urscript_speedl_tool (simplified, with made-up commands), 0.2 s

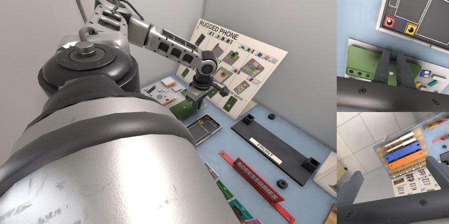R 333 -13 -256, 0 100 0, -40 0 92, 110. L 119 454 417, 0 100 0, -75 0 -67, 13. Base. Head 66 49. Camera 508, 0 76 65, 100 0 0

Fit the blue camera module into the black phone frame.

right: speedl(in_tool([0.000, 0.000, 0.000, 0.00, 0.00, 0.00]), a=5)
right: rq_move(0)
left: speedl(in_tool([0.175, 0.009, 0.030, 0.03, 0.02, 0.33]), a=5)
left: rq_move(232)
set_base([0.000, 0.000, 0.00])
set_head([0.00, 0.00])
